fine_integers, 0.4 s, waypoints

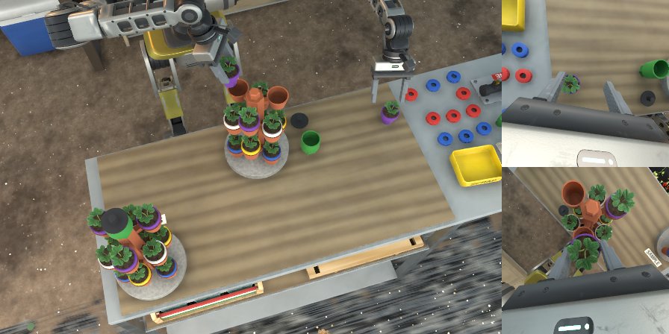R 380 56 368, 17 29 -94, 86 -51 0, 53. L 452 508 149, 48 -14 -87, -27 -96 0, 72. Base. Camera 1114 -66 1325, -43 10 -90, 27 96 -3
38025,5583,36785,-25521,-14613,-4442,5257,45228,50800,14899,29386,-4079,7847,7207,0,0,0

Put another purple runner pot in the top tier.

38234,7548,34729,-25492,-14596,-4513,4766,44855,53957,11456,29420,-3913,7953,7207,2,-3,1
